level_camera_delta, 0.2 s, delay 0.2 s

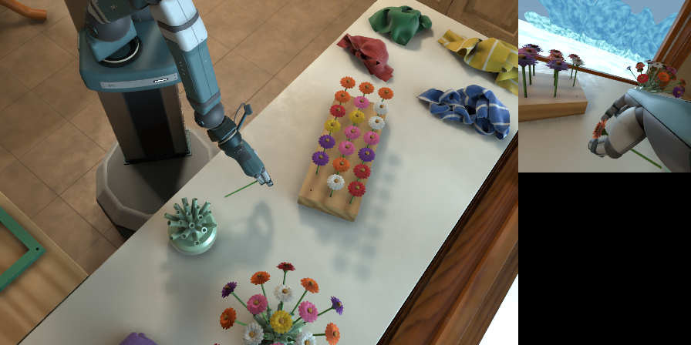R 48 1104 626, 43 90 5, 41 -15 -90, 24, tips 15 19 124, 15 72 125, 7 43 68. Base. Camera 1177, 2 87 50, 100 -3 0

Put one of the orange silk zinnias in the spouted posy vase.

R500498499500500499485t500505499i500496499m500501499
